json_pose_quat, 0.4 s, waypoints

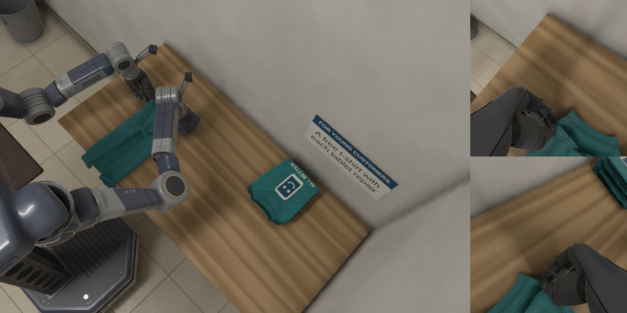R 593 -72 840, 1 46 -89, 36 -83 -43, 0, tips 15 47 122, 20 59 126, 4 56 125, -13 51 122, -28 52 109. L 578 72 845, 0 -65 -76, -37 -71 60, 0, tips 16 -45 123, 21 -59 126, 4 -53 125, -13 -50 121, -28 -51 109. Base. Camera 140 -593 2163, 34 21 -92, 70 -71 10
{"right": {"position": [0.593, -0.072, 0.840], "rotation": [0.234, -0.954, -0.178, -0.049], "gripper": 0.000, "thumb": [0.015, 0.047, 0.122], "index": [0.020, 0.059, 0.126], "middle": [0.004, 0.056, 0.125], "ring": [-0.013, 0.051, 0.122], "little": [-0.028, 0.052, 0.109]}, "left": {"position": [0.578, 0.072, 0.845], "rotation": [0.338, 0.922, -0.178, 0.067], "gripper": 0.000, "thumb": [0.016, -0.045, 0.123], "index": [0.021, -0.059, 0.126], "middle": [0.004, -0.053, 0.125], "ring": [-0.013, -0.050, 0.121], "little": [-0.028, -0.051, 0.109]}, "base": [0.000, 0.000, 0.000]}

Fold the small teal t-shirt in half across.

{"right": {"position": [0.590, -0.072, 0.848], "rotation": [0.293, -0.934, -0.192, -0.064], "thumb": [0.018, 0.069, 0.111], "index": [0.020, 0.039, 0.118], "middle": [0.005, 0.048, 0.122]}, "left": {"position": [0.575, 0.072, 0.850], "rotation": [0.334, 0.920, -0.190, 0.072], "thumb": [0.019, -0.069, 0.110], "index": [0.020, -0.040, 0.119], "middle": [0.005, -0.046, 0.122]}}
